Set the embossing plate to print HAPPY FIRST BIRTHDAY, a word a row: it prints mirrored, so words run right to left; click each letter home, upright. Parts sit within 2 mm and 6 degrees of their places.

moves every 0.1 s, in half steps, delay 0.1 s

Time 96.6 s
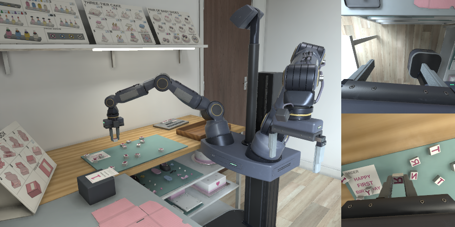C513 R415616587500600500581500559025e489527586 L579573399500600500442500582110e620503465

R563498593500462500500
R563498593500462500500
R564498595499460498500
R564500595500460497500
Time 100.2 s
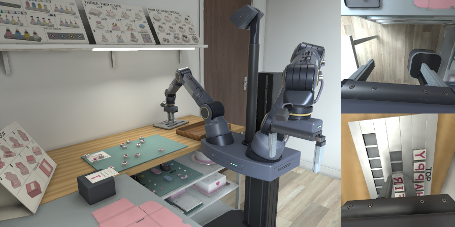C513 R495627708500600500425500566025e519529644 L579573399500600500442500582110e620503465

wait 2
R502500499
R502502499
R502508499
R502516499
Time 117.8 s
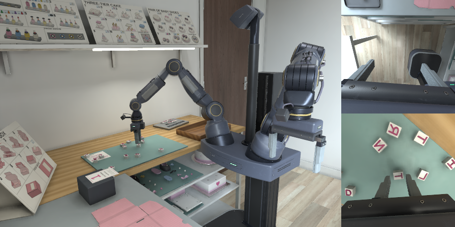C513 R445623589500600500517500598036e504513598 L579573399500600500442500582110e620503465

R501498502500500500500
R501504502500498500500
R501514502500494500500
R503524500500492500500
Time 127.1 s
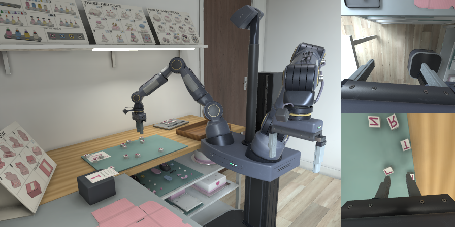C513 R443616606500600500447500585036e507512606 L579573399500600500442500582110e620503465

R454498399500508500500
R454498399500508500500
R453500401498510501500
R453500401498510501500
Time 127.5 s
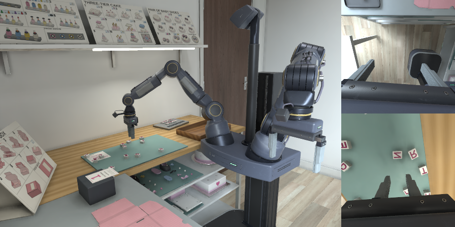C513 R434615587501600500452500587036e501516599 L579573399500600500442500582110e620503465

R454500399500508500500
R455498400500508500500
R459498412498508501500
R468498433498508501500
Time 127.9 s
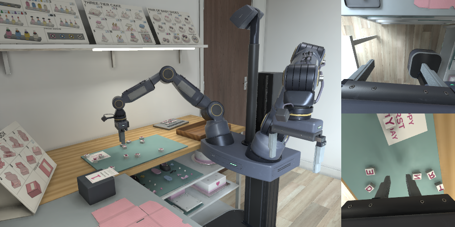C513 R424615566501600500458500591036e493523588 L579573399500600500442500582110e620503465

R483500460
R493498482
R499498496
hold
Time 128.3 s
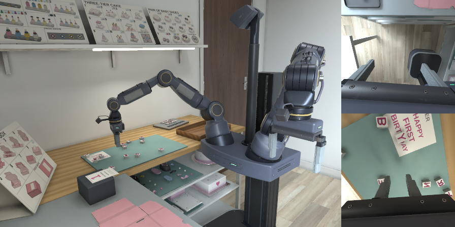C513 R420615559500600500460500592036e489527582 L579573399500600500442500582110e620503465

hold
hold
hold
R501498504
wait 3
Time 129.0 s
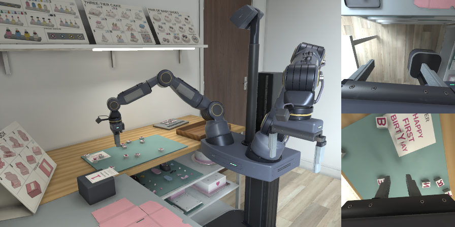C513 R420616559500600500460500592036e489527582 L579573399500600500442500582110e620503465

B504500500
B516501500
B532503499
R497504497 B545504499
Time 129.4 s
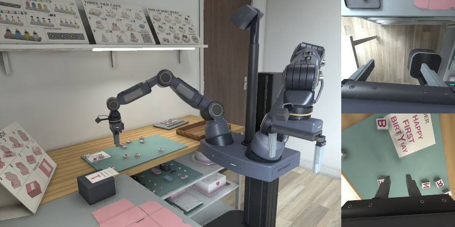C513 R417615557500600499460500592036e484528578 L576572397500600500442500582110e615503461

B552505499
B552505499
B546504499
B533502499
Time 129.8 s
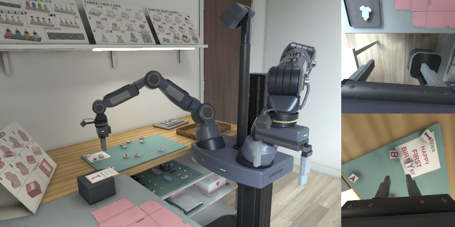C513 R400616543501600500460500592036e468528564 L559573382500600500443500582110e599503447

B518501500
hold
hold
hold
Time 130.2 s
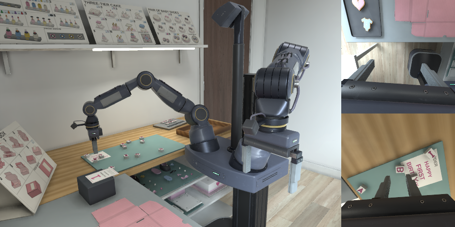C513 R396615539500600500460500592036e465527562 L554572379500600500443500582110e596503445

hold
hold
hold
hold
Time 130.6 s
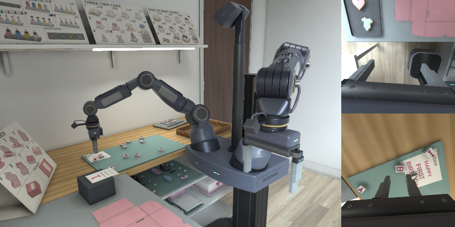C513 R396616539500600500460500592036e465527562 L554573379500600500443500582110e595503445

R497512503
R493528504
R491536505
R494532505
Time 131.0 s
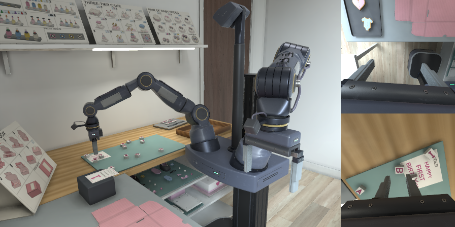C513 R395619539501600500460500592036e463530561 L554573379500600500443500582110e595503445

R495518504
hold
R500498500
hold
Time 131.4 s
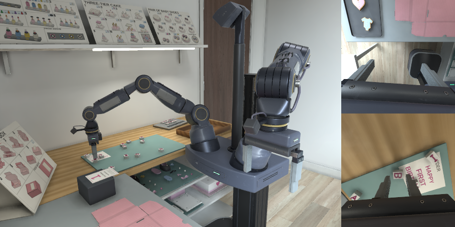C513 R394623540500600500460500592036e462532561 L554573379500600500443500582110e595503445

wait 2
R501510502500504500500
R501520502500506500500
R501526502500506500500
R500522500
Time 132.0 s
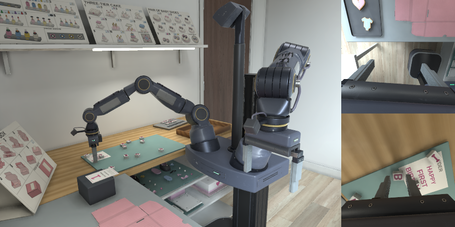C513 R394627540500600500463500593036e461533561 L554573379500600500443500582110e595503445

R501514502
hold
hold
R501498502500500500464
hold
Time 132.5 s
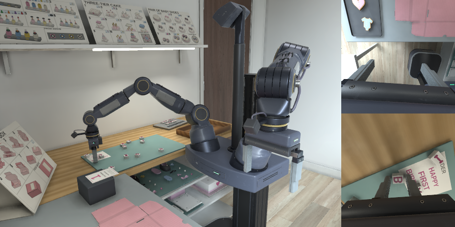C513 R394628540501600500464500593036e460534560 L554573379500600500443500582110e595503445

hold
hold
hold
hold
R501494502
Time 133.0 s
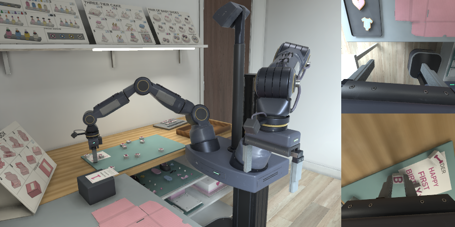C513 R394629540501600500464500593025e460534560 L554573379500600500443500582110e595503445

R501476502
R504456505
R519438523500510500500
R535436546500520500500
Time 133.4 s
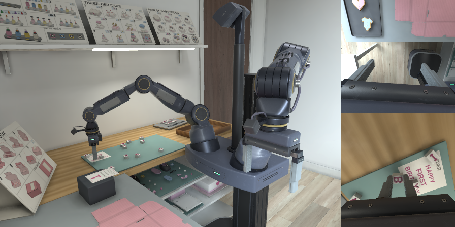C513 R395621542500600500466500594025e463530562 L554573379500600500443500582110e595503445

R551456572500530500500
R561484587500536500500
R567498595499540498500
R570500595499540498500
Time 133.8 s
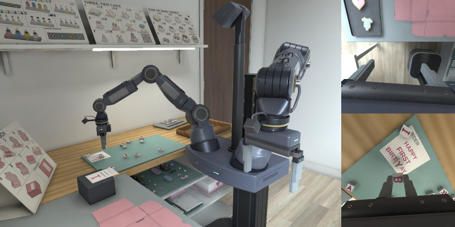C513 R407615558500600499490501600025e474518571 L554573379500600500443500582110e595503445

R569500593500540500500
R567498595502540499500
R569498596502540499500
R569498596500540500500
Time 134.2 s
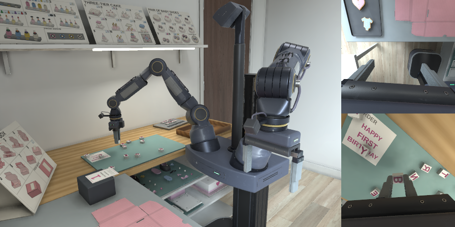C513 R421615578500600500519500598025e484510579 L554573379500600500443500582110e595503445

R569498596500540500500
R569498596500540500500
R570500595500540500500
R570500595500540500500
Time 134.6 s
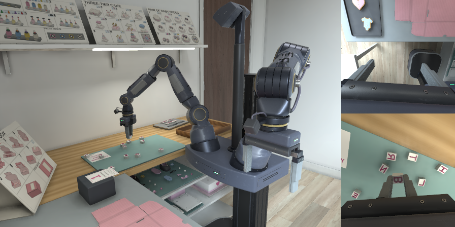C513 R435615598499600499547501588025e493506586 L554573379500600500443500582110e595503445

R567498595502540499500
R567498595500540497500
R569498596500540500500
R569500593500540500500
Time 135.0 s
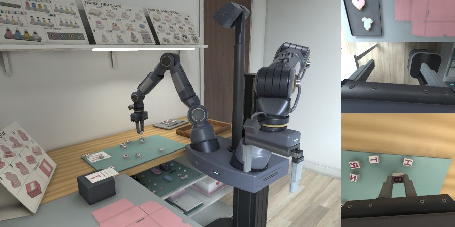C513 R447615615500600499567500574025e498504589 L554573379500600500443500582110e595503445

R567498595500540500500
R567500595500540500500
R569498596500540500500
R569500593502540499500
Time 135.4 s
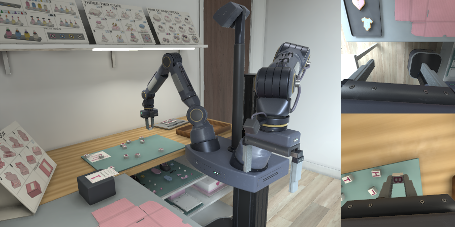C513 R463615637499600499588501548025e500504593 L554573379500600500443500582110e595503445

R570500595502540499500
R569500596500540500500
R567498595500540500500
R569498596500540500500
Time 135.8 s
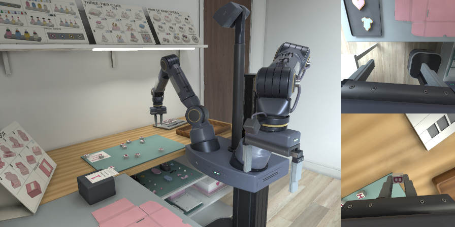C513 R475615654500600499597500524025e497507597 L554573379500600500443500582110e595503445

R569498596501540502500
R569500593501538502500
R570500595502540499500
R569500596502540499500
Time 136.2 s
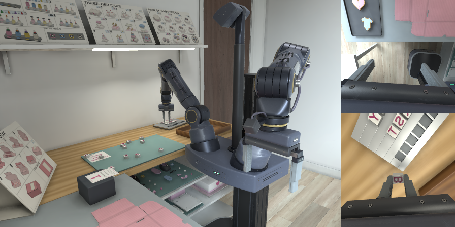C513 R491615677500600500600500492025e492517609 L554573379500600500443500582110e595503445

R567500595500540500500
R569500593500540500500
R569500593500540500500
R568504592503540500500
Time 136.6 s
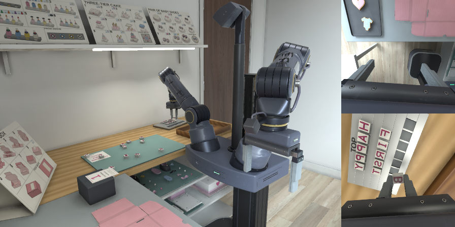C513 R505615696500600499593500464025e494530624 L554573379500600500443500582110e595503445

R568514592503540500500
R565526589503538500500
R549528569501532502500
R534524547501526502500
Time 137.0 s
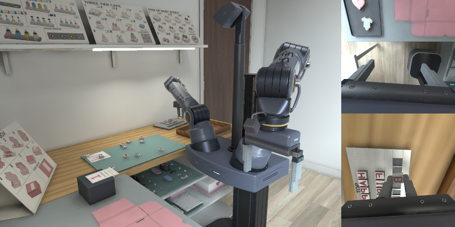C513 R517620714500600500580500440025e503546639 L554572379500600500443500582110e595503445

R516512523500516500500
R506504508
hold
hold
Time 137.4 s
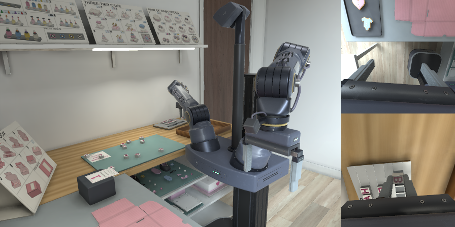C513 R519622717500600500576500434025e506550642 L554572379500600500443500582110e595503445

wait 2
R500498497
hold
R500498497
hold
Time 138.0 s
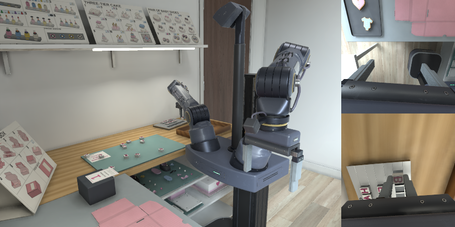C513 R519622717500600500576500435025e505549641 L554572379500600500443500582110e595503445

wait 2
R500508500
R500518500
R500520500
R502516499
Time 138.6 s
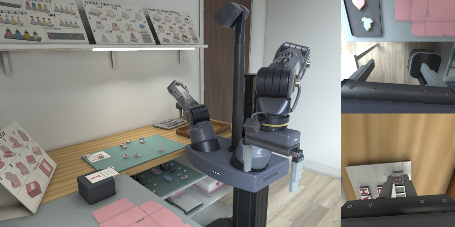C513 R519624717500600500576500435025e505551642 L554572379500600500443500582110e595503445

R502514499
R502514499
hold
R500508500
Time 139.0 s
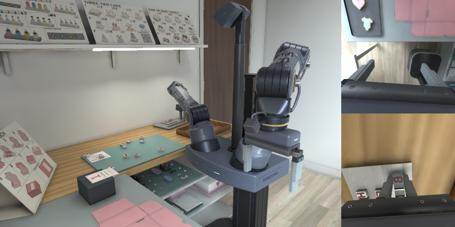C513 R519627717500600500576500435025e505552642 L554573379500600500443500582110e595503445

R500502500
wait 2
R502508499
R502516499
R502520499
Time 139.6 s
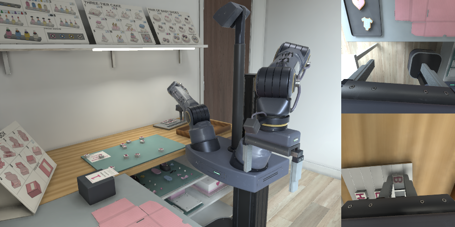C513 R519627717500600500576500435025e505552642 L554573379500600500443500582110e595503445

R500522500
R500522500
R500520500
R500508500
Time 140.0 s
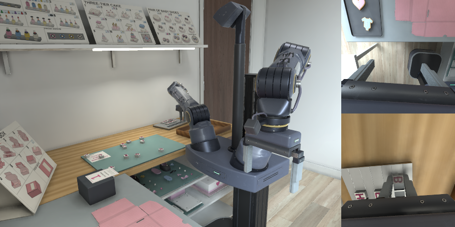C513 R519628717500600500576500435025e505552642 L554573379500600500443500582110e595503445

R500496500
R500494500
hold
hold
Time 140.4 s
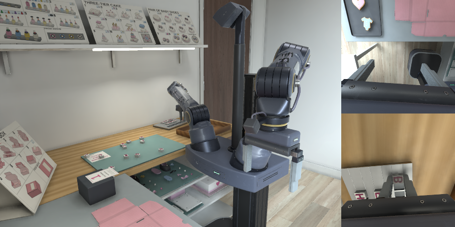C513 R519628717500600500576500435025e505552642 L554572379500600500443500582110e595504445

R500494500501502502511
hold
hold
R500494500500500500500
hold
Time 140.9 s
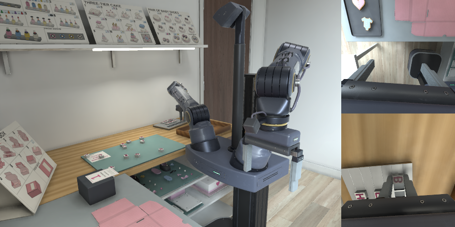C513 R519627717500600500576500435031e505551642 L554572379500600500443500582110e595503445

hold
R502496499
R502478499
R498456494
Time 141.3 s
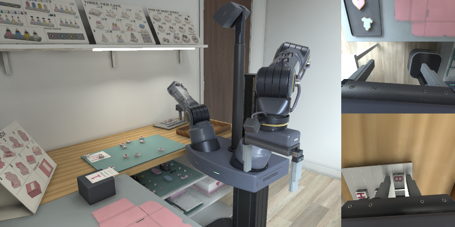C513 R519626717500600500576500435036e505551642 L554572379500600500443500582110e595503445

R478444474500494500500
R455446449500486500500
R439464429500478500500
R431486419500474500500
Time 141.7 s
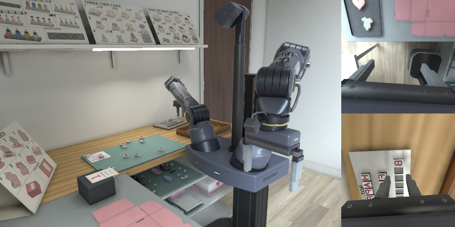C513 R511615708499600500581501441036e498538633 L554572379500600500443500582110e595503445

R425498414500472500500
R426500416500472500500
R425498412499472498500
R427498415499472498500e477454434
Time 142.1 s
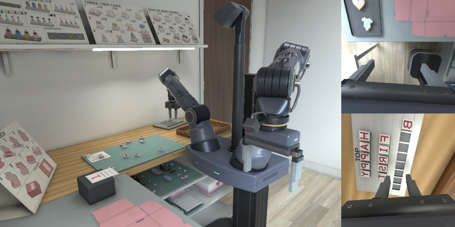C513 R497615692499600501590501457036e492528622 L554573379500600500443500582110e595503445

R425498414500472500500
R426500416498472501500
R427498415498472501500
R426498413500472500500
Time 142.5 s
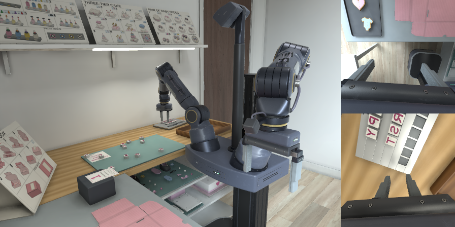C513 R480615672499600500598501479036e489517606 L554573379500600500443500582110e595503445

R426498416500472500500
R423500413499472498500
R427500418499472498500
R423500413498472501500
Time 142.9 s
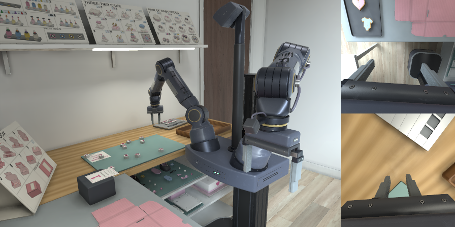C513 R466615656500600500600500497036e490512598 L554573379500600500443500582110e595503445

R427498418498472501500
R427498415498472501500
R425498414500472500500
R426500416500472500500
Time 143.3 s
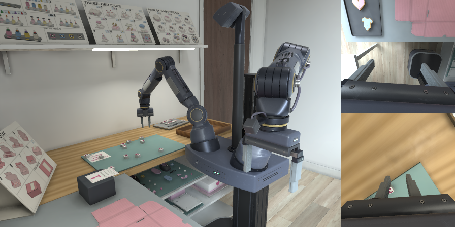C513 R448615637500600500598500519036e490509591 L554573379500600500443500582110e595503445

R425500414500472500500
R427498418498472501500
R426498416498472501500
R426498416500472500500
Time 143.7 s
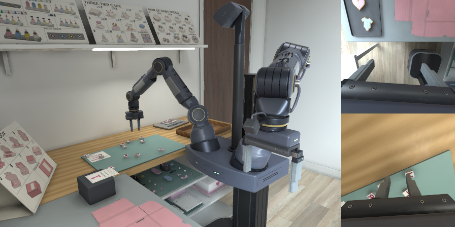C513 R432615619500600500592500539036e485510585 L554573379500600500443500582110e595503445

R427500415500472500500
R426500413500472500500
R427498418498472501500
R427498418498472501500
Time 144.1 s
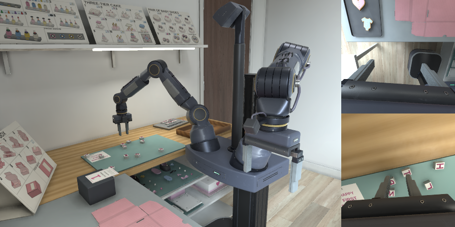C513 R418615603500600500584500555036e480513580 L554573379500600500443500582110e595503445

R426498416500472500500
R427500415500472500500
R426500416498472501500
R425500414498472501500
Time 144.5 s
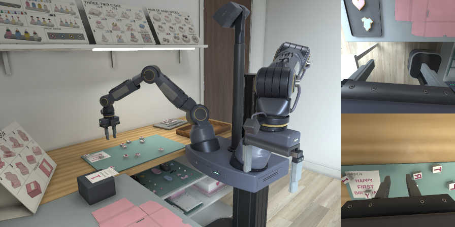C513 R400615583500600500569500573036e469522572 L554573379500600500443500582110e595503445

R426500416501472502500
R427506418501472502500
R431518419498472501500
R432530424498472501500
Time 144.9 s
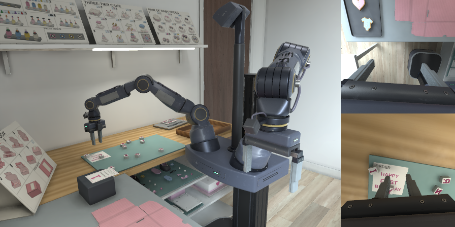C513 R385617565500600500553500585036e460535564 L554573379500600500443500582110e595503445

R446532441498476501500
R464526460498482501500
R484514480498490501500
hold
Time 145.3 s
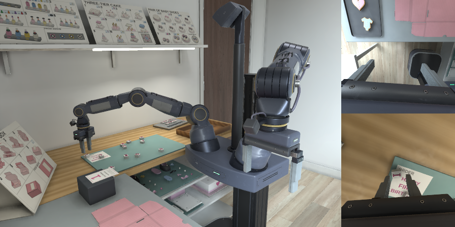C513 R376623556501600499541500591036e453550560 L554573379500600500443500582110e595503445

hold
R501498502
hold
R501500502
R501508502
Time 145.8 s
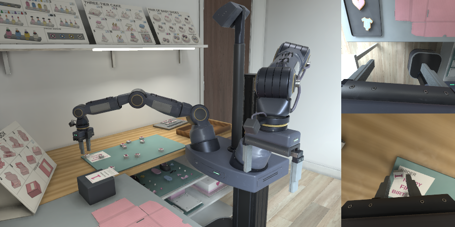C513 R376623556500600499540501591036e453550560 L554573379500600500443500582110e595503445

R503520500
R503526500
R503524500
R501512502
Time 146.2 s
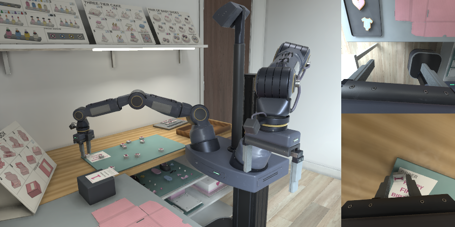C513 R376627556500600499541501591036e453551560 L554573379500600500443500582110e595503445

hold
hold
R503498500501500502464
hold
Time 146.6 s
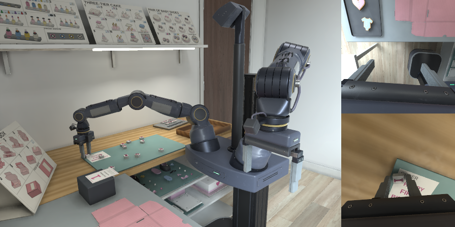C513 R376628556500600499541501591036e452552560 L554573379500600500443500582110e595503445

R503498500500500500500
R501498502
hold
hold
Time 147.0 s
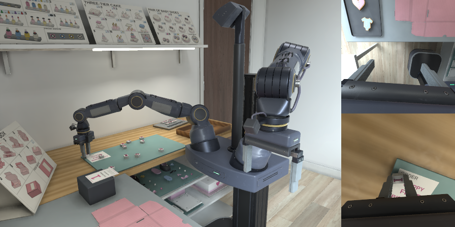C513 R376628556500600500541500591025e453552560 L554573379500600500443500582110e595503445

R503496500
R503478500
R505456503
R521438522500496500500
R541434547500490500500
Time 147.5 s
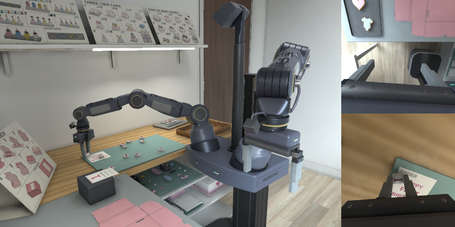C513 R377623556500600500540500592025e454546561 L554573379500600500443500582110e595503445

R561454569500484500500
R574482581500482500500
R580498587502480499500
R580498587502480499500
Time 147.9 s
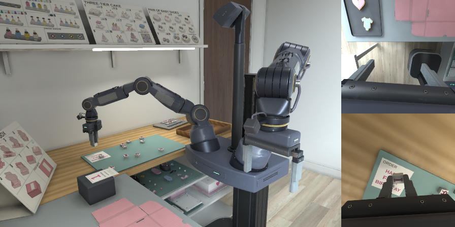C513 R387615569499600499531501595025e462531568 L554573379500600500443500582110e595503445

R581498589502480499500
R582498591499480498500
R581498589499480498500
R580498587500480500500
